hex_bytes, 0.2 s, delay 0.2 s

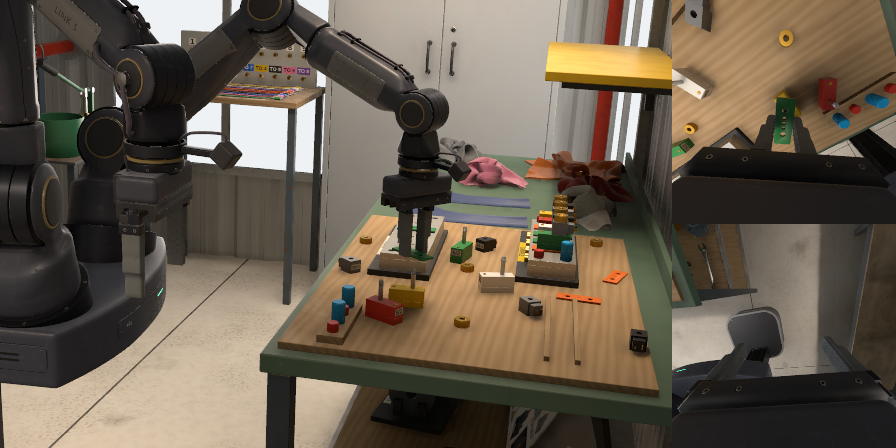R -192 358 1049, 0 100 0, -22 0 -98, 110. L 145 452 1490, 0 100 0, -80 0 -60, 25. Base. Camera 562, 1 27 96, 100 -4 0

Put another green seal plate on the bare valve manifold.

7FF7FB7FE80080080000064A5AD7BF8097E85F7CEE800800800
